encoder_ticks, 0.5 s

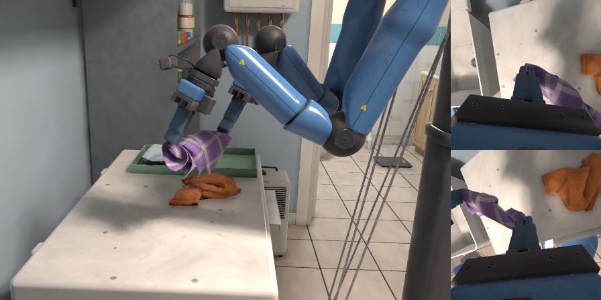R joints -42 14 117 -12 -107 -129, 465 70 242, 44 12 -89, -20 -95 -23, 3. L joints -6 16 115 -10 -105 161, 576 201 243, 44 12 -89, -28 -92 -26, 2. Torso joints 787. Base. Camera 435 1150 502, 3 -96 -29, -100 -4 2
1571,2209,3384,1908,834,577,3,1981,2231,3354,1938,851,3883,2,787,0,0,2048

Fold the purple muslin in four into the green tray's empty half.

1571,2209,3385,1908,831,576,0,1981,2230,3354,1937,852,3882,3,787,0,0,2048
